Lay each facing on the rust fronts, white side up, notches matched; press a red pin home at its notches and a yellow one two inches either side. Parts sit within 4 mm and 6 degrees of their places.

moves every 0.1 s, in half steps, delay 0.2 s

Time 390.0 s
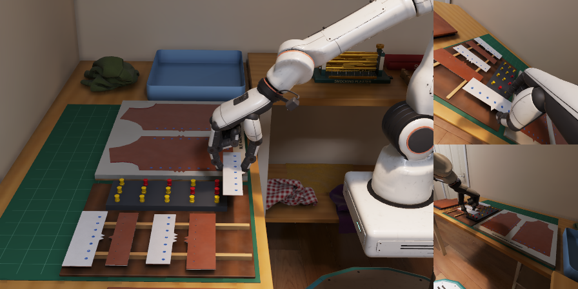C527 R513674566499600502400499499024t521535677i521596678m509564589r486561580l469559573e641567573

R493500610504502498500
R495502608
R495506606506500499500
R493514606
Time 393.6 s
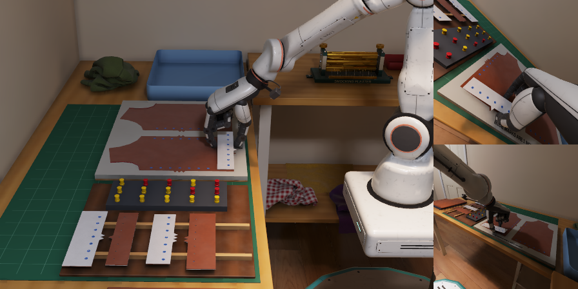C527 R510688617500600509400500499028t521532677i521599679m509564589r486561580l469559573e618565576

Rt500485500i501515499m500499508r500499507l500499506
Rt500489499i500505499m500500508r500499504l500499503
Rt500494499i500498500m500499508r500500503l500500502
Rt500503500i500496500
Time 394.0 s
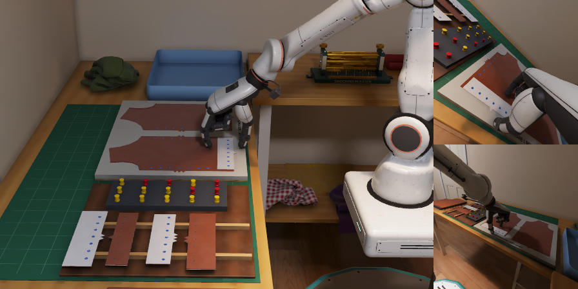C527 R510688617500600509400500499051t521517677i522615678m509562599r486559587l469557579e618565576

Rt500507500r500500503l501500502
Ri500499500m500500501r500500503l501500502
Rt500504500l501500502
Rr500499502l500500502
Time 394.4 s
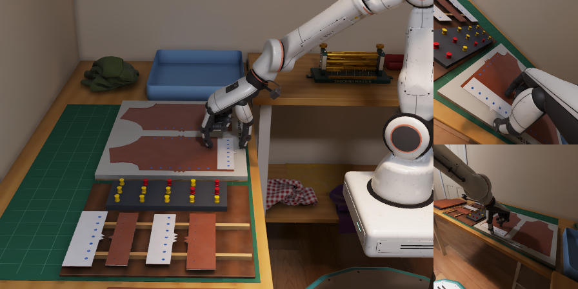C527 R510688617500600509400500499044t521521676i522611678m509562605r486558591l469556581e618565576

R500490500r500499502l500500502
R500474500l501499502
R500460486502500500500
R499454462504500500500
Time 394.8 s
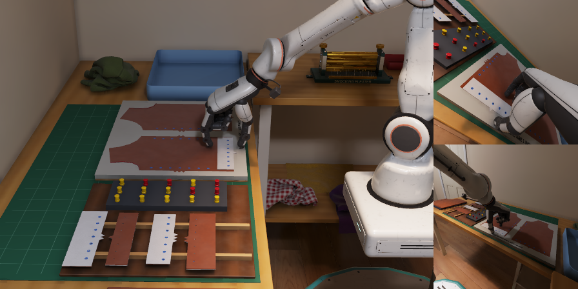C527 R510685617500600509400500499043t521522676i522611678m509562605r486557593l469556584e619565575

R495458443508500501500
R494470433510500499500
R495480429510500499500
R495486429512500501500
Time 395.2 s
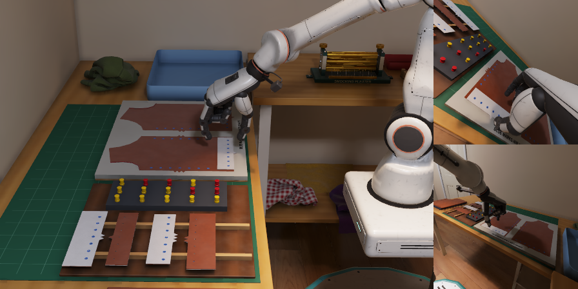C527 R509677607500599515400500499043t521522676i522611678m509562605r486557594l470555585e628565571

R495492429510500501500
R495496427510500499500
R493498425510500499500
R492500420512500501500
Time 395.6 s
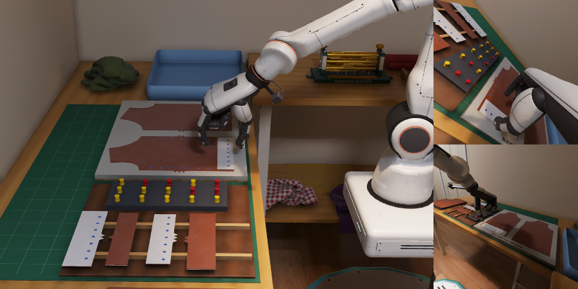C527 R507675592499597524400500499043t521522676i522611678m509562605r486557594l470555585e633566572

R492500416512500501500
R491500406514500502500
R491500396516500500500
R491502394516500500500
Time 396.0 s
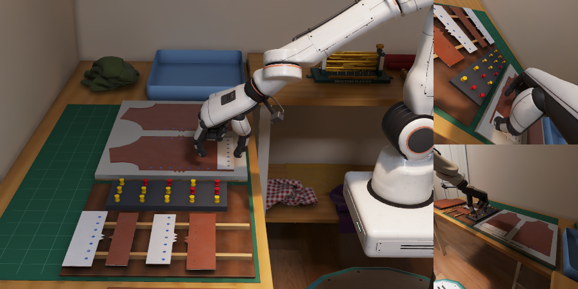C527 R505674573498594534400499499043t521522676i522611678m509562605r486557594l470555585e629565575

R489502390514498500500
R489502390514498500500
R489502390516500500500
R491504390516500500500
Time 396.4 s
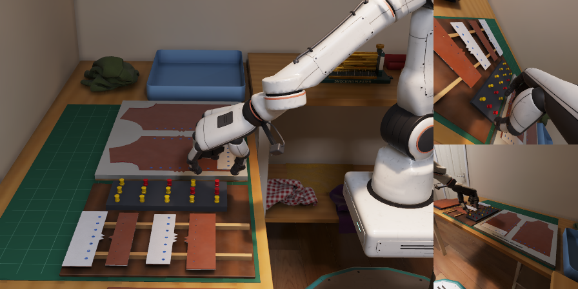C527 R503674550498589546400498498043t521522676i522611678m509562605r486557594l470555585e616566570

R491504390516498500500
R491502394516498500500
R489502392516500500500
R491504392516500500500
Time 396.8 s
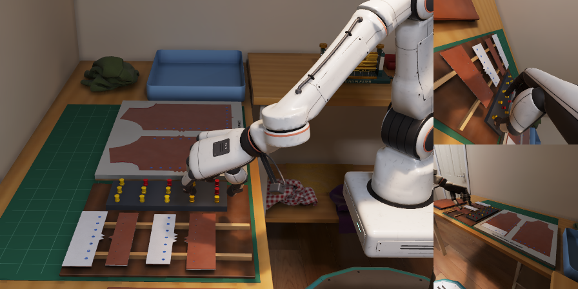C527 R500674526497581558400498498043t521522676i522611678m509562605r486557594l470555585e602570555

R491506392516498500500
R491508396514498500500
R490514398510500499500
R493522410506500501500
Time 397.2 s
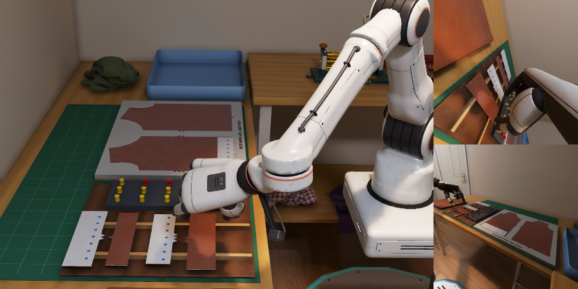C527 R497675503497573568400498497043t521522676i522611678m509562605r486557594l470555585e592580536

R495528429
R495530457
R497530488
R500520502
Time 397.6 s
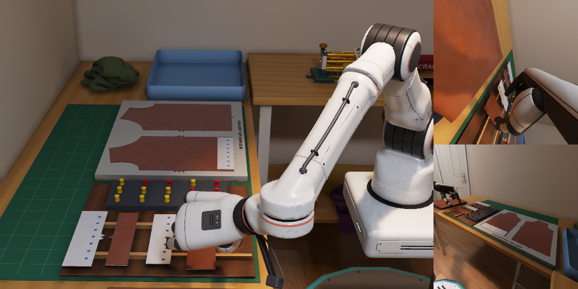C527 R496681486497571570400498498043t521522676i522611678m509562605r486557594l470555585e586591523

R502508504
hold
hold
hold
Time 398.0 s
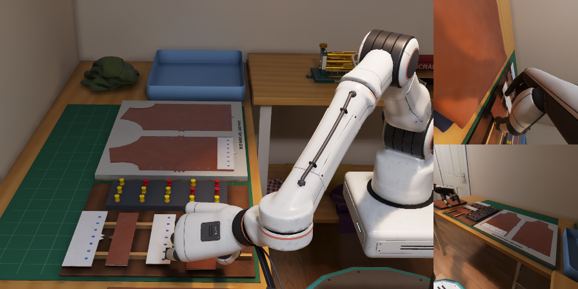C527 R496684486497571570400498497043t521522676i522611678m509562605r486557594l470555585e586591522

hold
hold
R502496504
hold
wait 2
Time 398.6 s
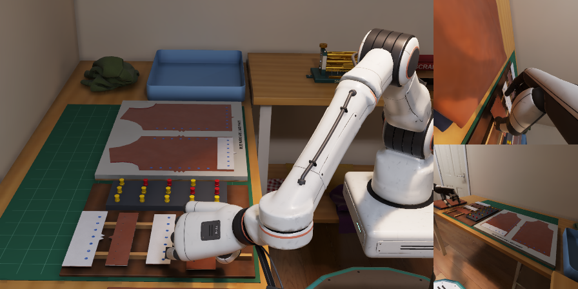C527 R496684487497572570400498497043t521522676i522611678m509562605r486557594l470555585e586591523

R502500502
R502504502
R502508500
R502510500
R502510502500500498500
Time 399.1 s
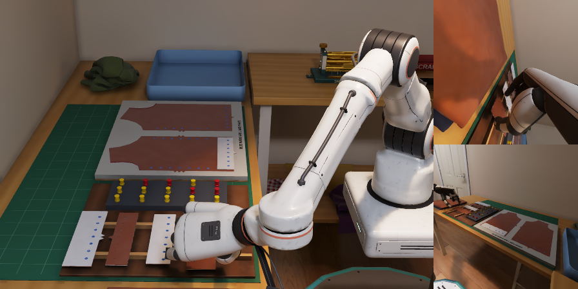C527 R496685487497572570400498497043t521522676i522611678m509562605r486557594l470555585e586591522

R500510502
R500508502500500500500
R502508502
R502508500
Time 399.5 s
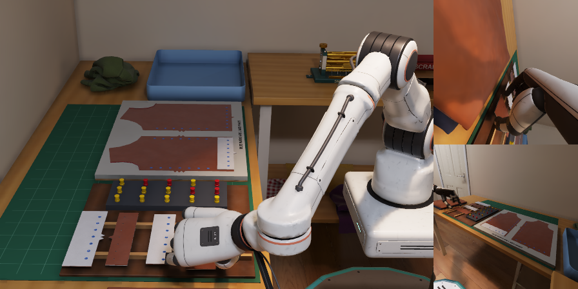C527 R495688487497571570400499497043t521522676i522611678m509562605r486557594l470555585e585593521

R502508500
R502506502
R502504502
R502504502
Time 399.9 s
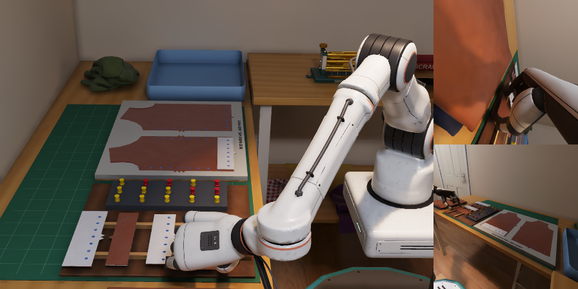C527 R496690487497571570400499497043t521522676i522611678m509562605r486557594l470555585e585593521

R502504500
hold
R502498502
hold
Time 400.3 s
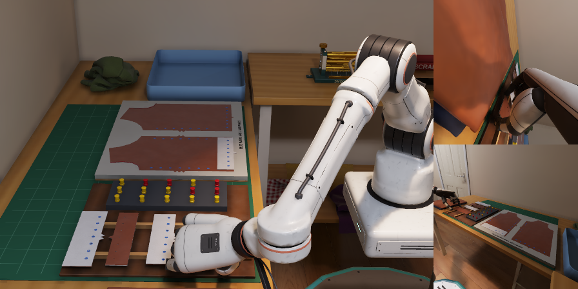C527 R496691487497571570400499497043t521522676i522611678m509562605r486557594l470555585e584594521

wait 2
Rt502500501
hold
Rt501503500i500498500
Rt501506500i500496500
Ri500495500
Rt501506500i500496500
R500498502t501505500i500496500
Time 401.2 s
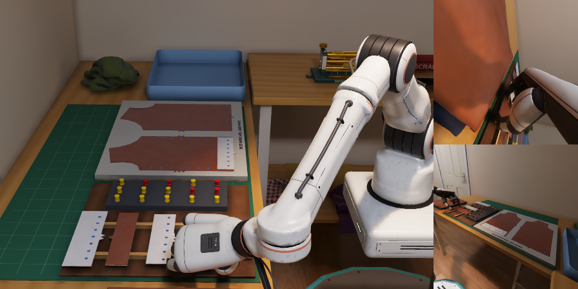C527 R496691487497571570400499497037t521526677i522607678m509562605r486557594l470555585e584594521

Rt501502500i500499500
Rt501505499i500496500m500500499r500500498l500500498
Rt501508498i501492499m500499495r500500496l501500496
Rr500500496
Rt501509499i501491499m500500495r500500496l501501496
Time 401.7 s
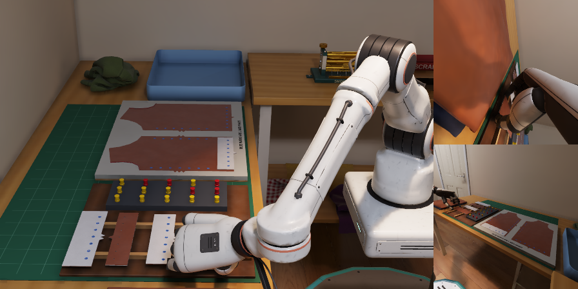C527 R496691487497571570400499497034t521528677i521606678m509562604r486557593l470556584e584594521

Rm500500495r500500496l501501496
Rr500500496
Rm500500496r500501496l500501497
R502496502m500500496r500501496l500501497
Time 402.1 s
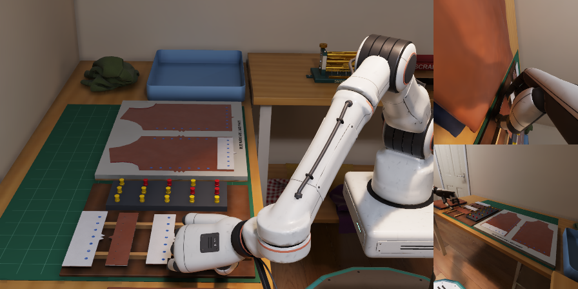C527 R496691487497571570400499497033t521529676i522606678m509561597r486557587l470557578e584594521

R502482502
R502464502496500500500m500501496r499501496l500501497
R502444504488500501500
R501428510480500500500
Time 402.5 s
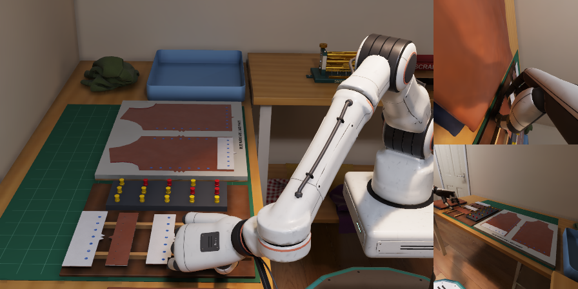C527 R496688487497572570400499497033t521529677i522606678m509561593r486558583l470558575e585592522

R500410514470500500500m500502498r500502498l500501499
R500400516464500500500
R502402516464502500500
R502410516464502500500
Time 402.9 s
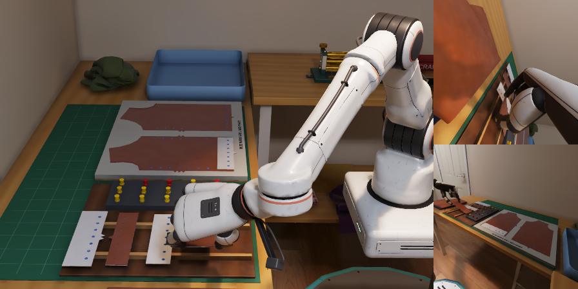C527 R495673488497583556400498497034t521529677i522606678m509563590r486559580l469559573e592580536

R502428514464500498500
R500442514464500498500
R500450514464502500500
R500452514462502499500
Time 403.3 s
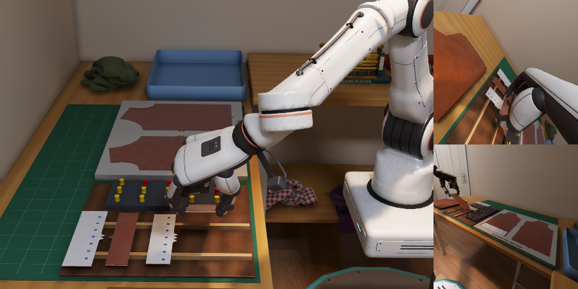C527 R496656489498595531400498498035t521529677i522606678m509564589r486560579l469559572e600571550

R500458514462500499500
R500462514464500502500
R501468512464500500500
R501470512464500500500
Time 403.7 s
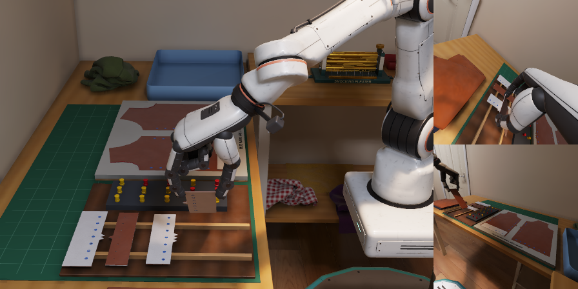C527 R496647490498600503400498499035t521529677i522606678m509564589r486560579l469559572e608567562

R501476510462500499500
R503482510462500499500
R501486510462502499500
R501490510464502500500
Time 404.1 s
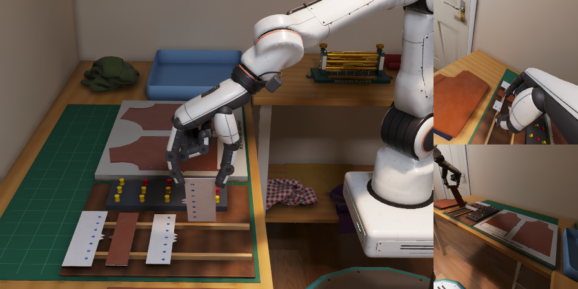C527 R496641490499597475400498500035t521529677i522606678m509564589r486560579l469559572e616566569

R501496508466500500500
R501498508468500500500
R501500508470500500500
R501502508472500499500
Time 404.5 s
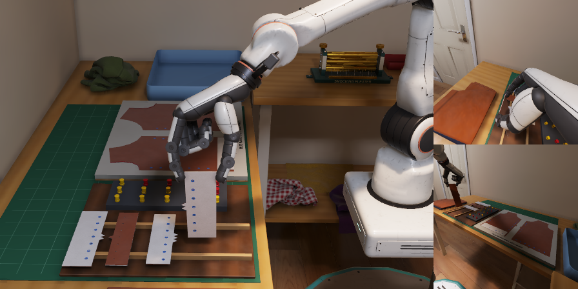C527 R496639490499587451400499500035t521529677i522606678m509564589r486560579l469559572e620565572

R501504508474502499500
R501504508476502499500
R503506510476500499500
R503508510476500499500
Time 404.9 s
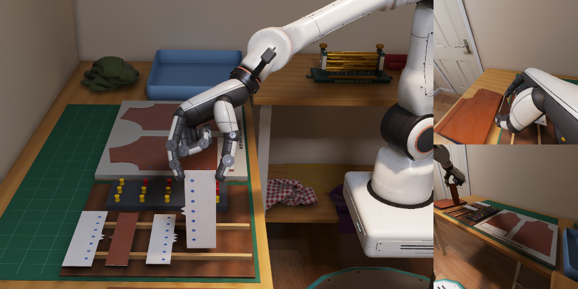C527 R496640491498576435400499501035t521529677i522606678m509564589r486560579l469559572e622565573

R501512512474500501500
R500516514472500501500
R500518516470500500500
R502524520468500500500
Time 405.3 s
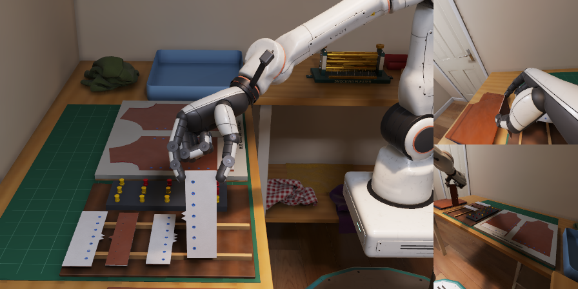C527 R496642492499563422400499501035t521529677i522606678m509564589r486560579l469559572e621565573

R501532526464502500500
R498542530464502500500
R498550534466500500500
R499542542478500499500
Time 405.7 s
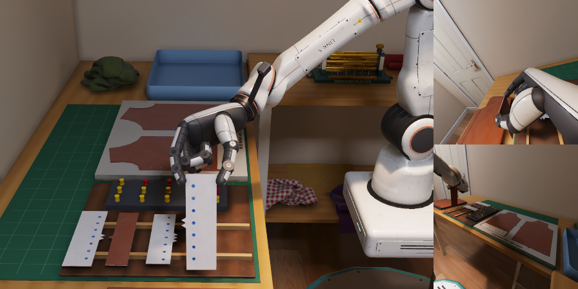C527 R496647496498542409400499502035t521529677i522606678m509564589r486560579l469559572e612566572

R502528553t500508499i501491499r499501500
R503520559
R503524561
R501526557
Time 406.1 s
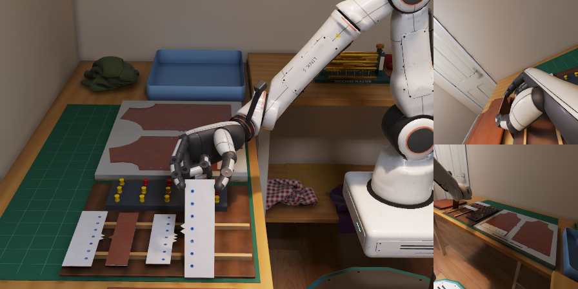C527 R496654506497530405400500503035t521529677i522605678m509564589r486560580l469559572e603567573

R501530555
R502534551
R500538550
R501540544504498500500
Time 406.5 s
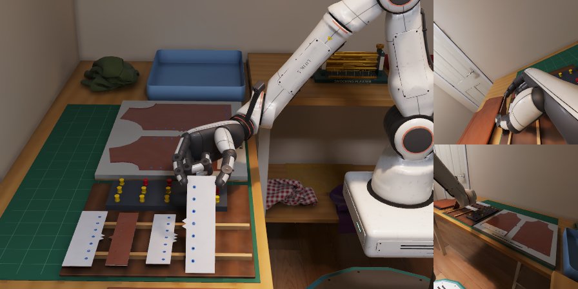C527 R496660518498530405400500503035t521529677i522605678m509564589r485561580l469559572e598569576

R501542538510500499500
R501538528518500500500
R502532520528500499500
R502530518532500500500
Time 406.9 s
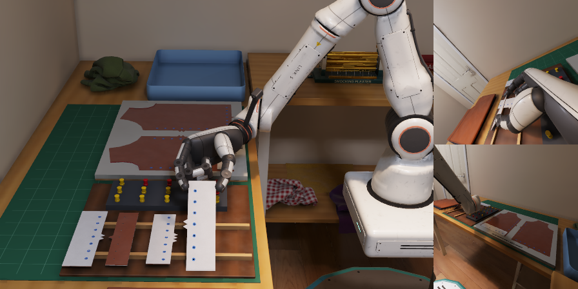C527 R496669528498534406400500502035t521529677i522605678m509564589r485561580l469559572e593571579

R502528514532500500500
R501524510528500501500
R501516506520500500500
R502510502512500499500
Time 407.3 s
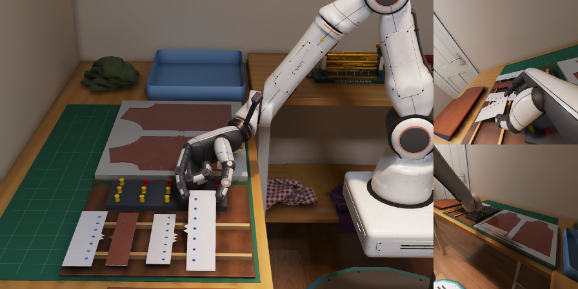C527 R496678532498554416400500502035t521529677i522605678m509564589r485561580l469559572e597569577

hold
hold
hold
hold
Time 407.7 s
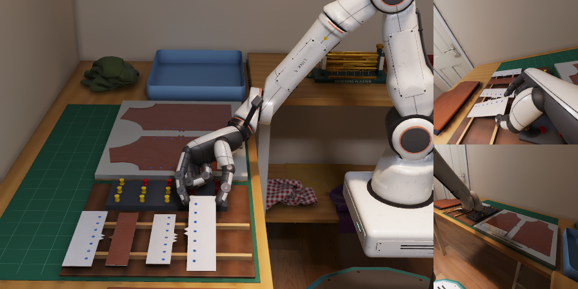C527 R496680532498560420400500502035t521529677i522605678m509564589r485561580l469559572e598569577

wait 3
Rt500505499i500495499
Rt500501500i500499500
Rt500499500i500501500
Rt500498500i500502500
Rt500498500i500502500
Rt500497500i500503500
Rt500496500i500503500m500499503r500499502l500499502
Rm500499508r500498506l500500504
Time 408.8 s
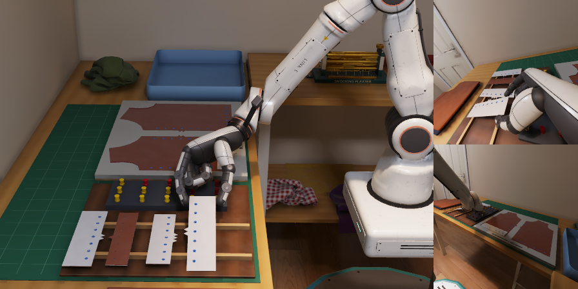C527 R496680532498560420400500502039t521526677i522608678m509564589r485561580l469559572e598569577

Rm500499508r500498505l501497507
Rt501499500m500500509r500498509l501499504
R502498498502500500500m500499508l502497505
R503498494508500501500m500499507r500499506l501499505
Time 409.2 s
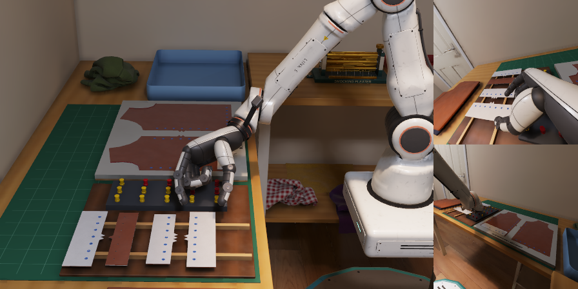C527 R496680532498560420400500502043t521523677i522610678m509563598r486558586l469557579e598569577

R501496490514500500500l501498504
R501492488520500500500r500500502l500500503
R502492484524500501500
R503492478530500500500r500500501
